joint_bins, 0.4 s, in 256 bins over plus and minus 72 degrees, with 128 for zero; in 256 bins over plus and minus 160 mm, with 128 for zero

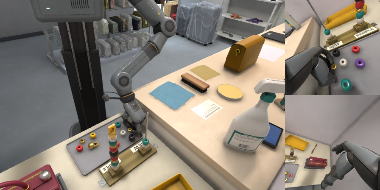R joints 77 64 -36 101 -109 98 -134, 549 -130 551, 0 0 -100, 100 0 0, 96, tips 17 -13 122, 29 106 123, 6 107 125, -18 107 121. L joints 17 50 -69 104 1 -69 117, 463 199 6, 0 -16 -99, -78 -62 10, 7, tips 17 -29 107, 25 -61 109, 6 -44 67, -13 -41 59. Torso joints 792. Base. Camera 977 97 606, -76 22 -61, 24 97 4

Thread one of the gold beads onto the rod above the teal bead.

128 128 128 128 128 128 128 255 128 128 128 128 128 128 128 128 128 128 128 128 132 135 134 141 138 117 126 10 128 128 128 128 128 128 128 128 128 128 128 128 128 128 128 128
